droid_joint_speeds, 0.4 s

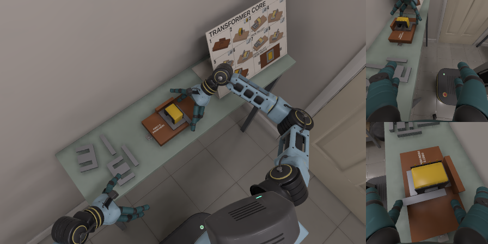R joints 40 61 -35 94 -79 76 -148, 509 -248 50, 15 62 -77, 97 -23 0, 112, tips 19 -92 115, 19 92 115, -19 58 132, -19 -59 132. L joints 41 80 -39 136 -64 55 -130, 353 111 139, 7 -76 -64, -100 -9 0, 112, tips 19 66 131, 19 -66 131, -19 -66 131, -19 66 131. Torso joints 594. Base. Camera 141 153 1075, 29 -32 -90, -64 -77 7

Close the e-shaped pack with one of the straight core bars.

[0.08, -0.09, -0.03, -0.13, -0.04, 0.05, -0.03, 0.01, 0.000, 0.000, 0.000, 0.000, 0.000, 0.000, 0.000, 0.000, 0.000, 0.000, -0.001, -0.002, 0.00, 0.00, 0.00, 0.00, 0.00, 0.00, 0.00, 0.00, 0.000, 0.000, 0.000, 0.000, 0.000, 0.000, 0.000, 0.000, 0.000, 0.000, 0.000, 0.000, 0.000, 0.000, 0.000, 0.000]
